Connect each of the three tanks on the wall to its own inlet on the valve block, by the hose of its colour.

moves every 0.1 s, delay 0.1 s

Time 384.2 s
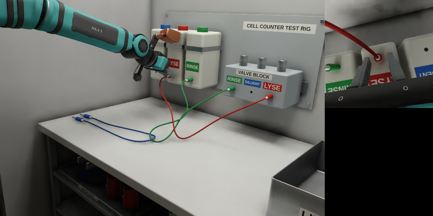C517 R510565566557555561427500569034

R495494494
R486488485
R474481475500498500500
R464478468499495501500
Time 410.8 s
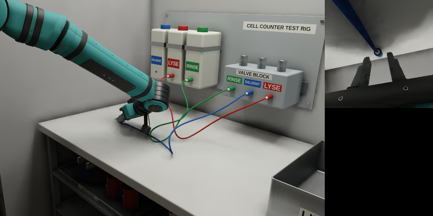C517 R465603534443556561427500432033

R498504500
hold
R499500499500500500466
hold
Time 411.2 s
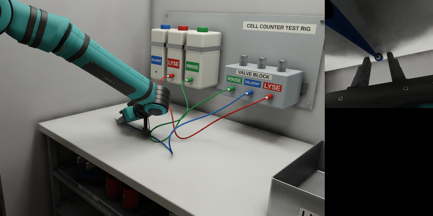C517 R465605535443555561427500432025

hold
hold
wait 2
R500484500
R500469501500501499500
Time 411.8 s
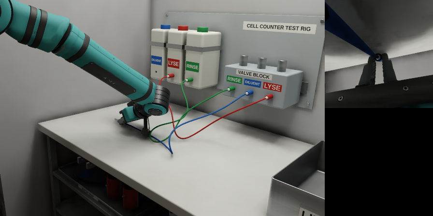C517 R465605535443555561427500432014

R500454505500507499500
R501449510500513500500
R502456516501519500500
R503467519501522500500
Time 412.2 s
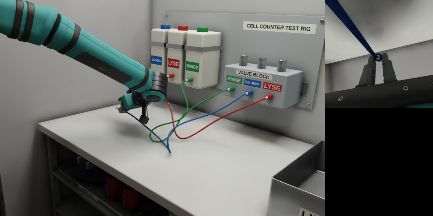C517 R465592537448556565422500438014

R503477520501525500500
R504483520501526500500
R504485520501526500500
R505486520500526500500
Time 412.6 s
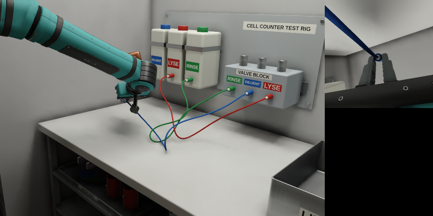C517 R466584543467555577408500460014

R505486519500526499500
R505486519500526499500
R505485518501526499500
R505485518501526499500
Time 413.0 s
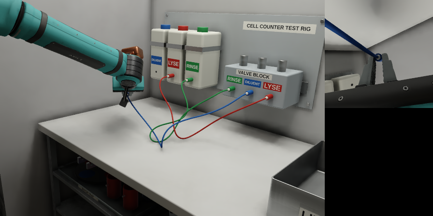C517 R468580551492555583400500491014

R505486517501526500500
R504486517500526500500
R505487517500526500500
R505486516500526499500
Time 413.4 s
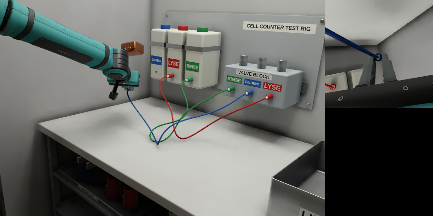C517 R470576556513556582401499516014

R504487514500523499500
R503487512501520499500
R502489510501517499500
R502490509501515500500
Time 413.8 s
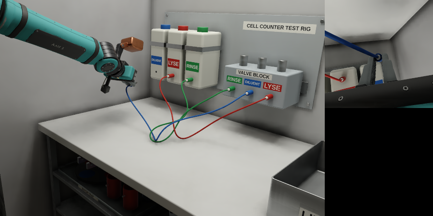C517 R472573561535556575409500542014

R502491509501513500500
R502491508500513500500
R502492508500512500500
R504492509500513500500
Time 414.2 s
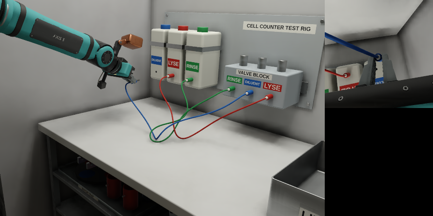C517 R472570564545556570416500554014

R508491513500514499500
R512491518501515499500
R517493521501513499500
R520495523501510499500
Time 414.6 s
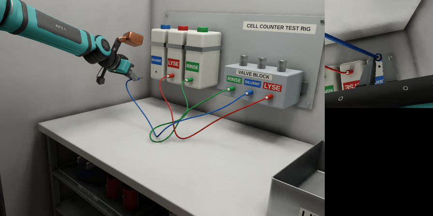C517 R475569568554556563424500565014

R519497521
R516499516
R510498510
hold
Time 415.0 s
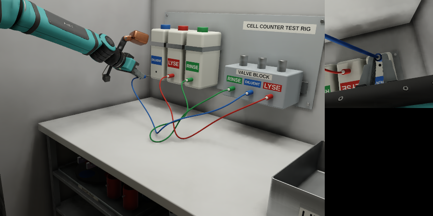C517 R481568575558555560428500570014

hold
R501498499
hold
hold
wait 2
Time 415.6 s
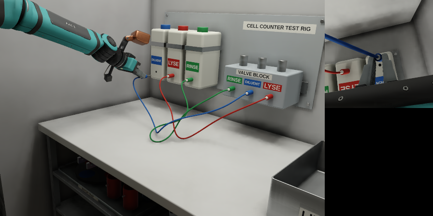C517 R482568576559555560428500570014

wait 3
R503494498500501501500
R507489499500502501500
R510487500
R511489503
R511492505
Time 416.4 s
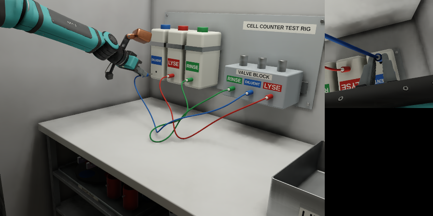C517 R483566576559556559429500571014

R510495507
R509497508
R509498509
R510498509501501499500
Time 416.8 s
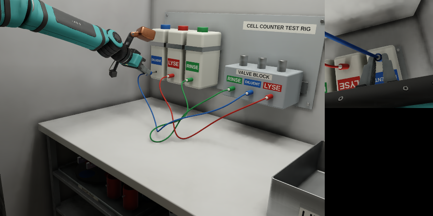C517 R487565578559556558430500571014

R510499509502500500500
R509499508505500503500
R509499508510500508500
R509499507513500511500
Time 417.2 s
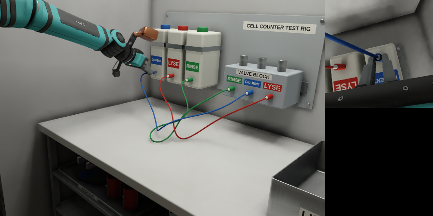C517 R490564581559555559430498571014

R508499506514500511500
R510499507507501504500
R511499509498501496500
R512499510492501489500
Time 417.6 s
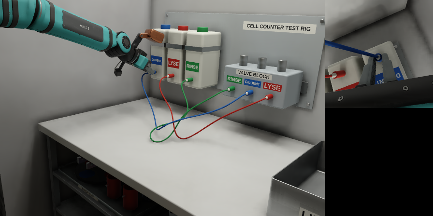C517 R491564582552554566431482570014

R513499511489500486500
R511499509492500489500
hold
hold
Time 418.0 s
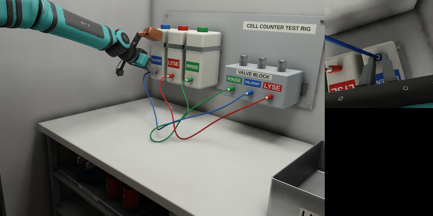C517 R492564583558556559430497571014

hold
hold
hold
R503499502501501498500
R498498497500501499500
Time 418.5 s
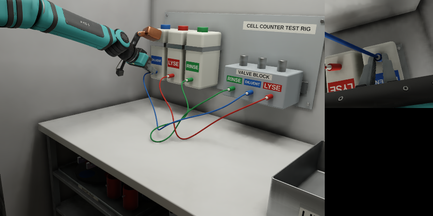C517 R492564584559556559430500571014

R497498496
hold
hold
hold
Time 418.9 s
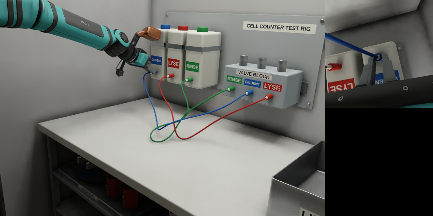C517 R492564584559555558430500571014

R498498496500500500520
hold
hold
hold
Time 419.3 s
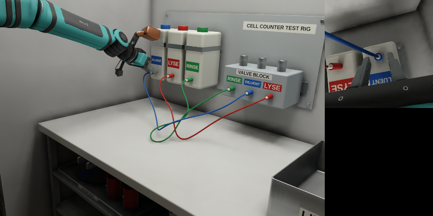C517 R492564583559555558430500571034

R497497496
R490490488
R481483479
R473477471499500501500
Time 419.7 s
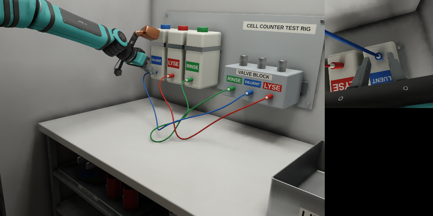C517 R490563581559555558430500571034

R467474466497500503500
R464474463493500507500
R464475462490500511500
R465476463487500514500
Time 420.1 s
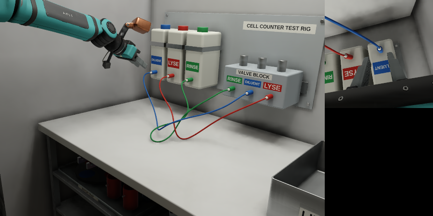C517 R480556571557560556430500571034

R468478466486500515500
R471481470486500514500
R474483473487499513500
R478486478489500511500
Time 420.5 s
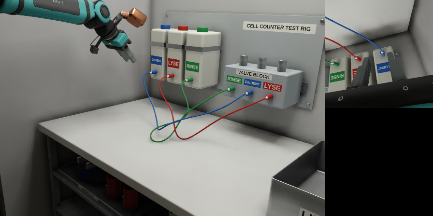C517 R470549561547576546430500572034

R483488482491500509500
R487491487494500506500
R492493490496500504500
hold
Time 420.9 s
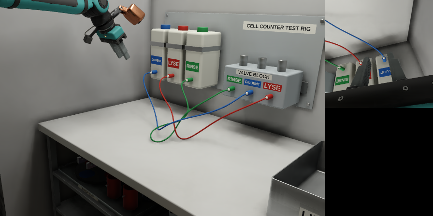C517 R465546555539584538430500571034

hold
R499498498
hold
hold
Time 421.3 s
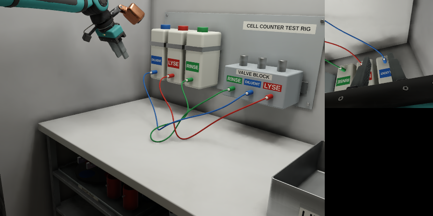C517 R464545555538585537430500571034

hold
hold
hold
hold
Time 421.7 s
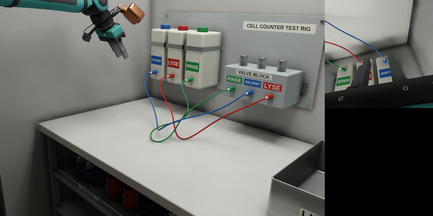C517 R464545555538585537430500571034

hold
hold
hold
hold
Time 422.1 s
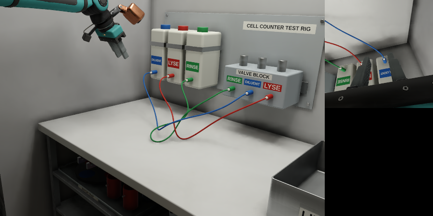C517 R464545555538585537430500571034

done
